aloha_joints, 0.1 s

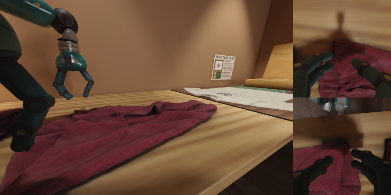R joints 154 11 -100 98 -56 57 172, 281 174 88, 0 1 -100, -37 93 1, 34, tips 0 -26 145, 12 25 147, -12 25 146. L joints 121 74 -96 94 -75 78 -25, 552 264 86, 0 0 -100, 38 -93 0, 34, tips 0 26 145, 12 -25 146, -12 -24 147. Torso joints 389. Base. Head 0 14. Camera 190 0 164, 97 0 -24, 0 -100 0
[2.112, 1.283, -1.669, 1.633, -1.314, 1.367, -0.428, 0.27, 0.000, 0.026, 0.145, 0.012, -0.025, 0.146, -0.012, -0.024, 0.147, 2.685, 0.189, -1.751, 1.716, -0.975, 0.998, 3.004, 0.27, 0.000, -0.026, 0.145, 0.012, 0.025, 0.147, -0.012, 0.025, 0.146, 0.389, 0.000, 0.000, 0.000, 0.001, 0.244]

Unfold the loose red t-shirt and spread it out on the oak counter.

[2.106, 1.286, -1.668, 1.635, -1.314, 1.361, -0.439, 0.27, 0.000, 0.026, 0.145, 0.012, -0.025, 0.146, -0.012, -0.024, 0.146, 2.679, 0.184, -1.754, 1.712, -0.979, 1.000, 2.995, 0.27, 0.000, -0.026, 0.145, 0.012, 0.026, 0.146, -0.012, 0.025, 0.146, 0.389, 0.000, 0.000, 0.000, 0.001, 0.241]
